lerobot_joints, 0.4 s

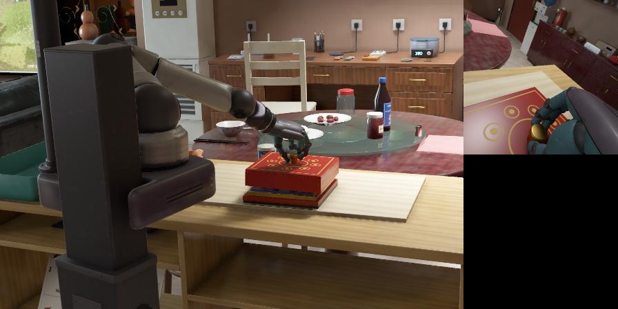R joints -59 76 -67 106 119 18 -26, 628 20 122, 32 4 -95, 70 -68 21, 18, tips 14 29 124, 24 62 126, 6 63 125, -10 43 56, -22 42 51. Torso joints 757. Base. Camera -996 -1000 639, 77 58 -26, 59 -80 -5
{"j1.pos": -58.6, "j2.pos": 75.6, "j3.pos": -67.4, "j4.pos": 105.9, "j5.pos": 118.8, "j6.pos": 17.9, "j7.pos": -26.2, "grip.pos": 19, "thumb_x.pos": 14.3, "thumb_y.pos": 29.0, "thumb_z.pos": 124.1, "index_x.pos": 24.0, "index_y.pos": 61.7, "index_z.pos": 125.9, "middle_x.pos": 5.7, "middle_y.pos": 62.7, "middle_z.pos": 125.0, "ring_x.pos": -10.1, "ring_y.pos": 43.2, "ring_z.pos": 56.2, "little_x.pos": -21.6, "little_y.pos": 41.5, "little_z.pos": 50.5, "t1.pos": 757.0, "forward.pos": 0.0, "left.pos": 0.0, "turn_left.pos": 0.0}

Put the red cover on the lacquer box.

{"j1.pos": -56.3, "j2.pos": 72.9, "j3.pos": -64.4, "j4.pos": 104.4, "j5.pos": 113.4, "j6.pos": 15.7, "j7.pos": -23.5, "grip.pos": 4, "thumb_x.pos": 16.5, "thumb_y.pos": 45.6, "thumb_z.pos": 119.2, "index_x.pos": 22.2, "index_y.pos": 51.9, "index_z.pos": 122.7, "middle_x.pos": 5.6, "middle_y.pos": 55.4, "middle_z.pos": 121.9, "ring_x.pos": -10.4, "ring_y.pos": 42.6, "ring_z.pos": 56.0, "little_x.pos": -21.0, "little_y.pos": 41.1, "little_z.pos": 50.8, "t1.pos": 757.1, "forward.pos": 0.0, "left.pos": 0.0, "turn_left.pos": 0.0}
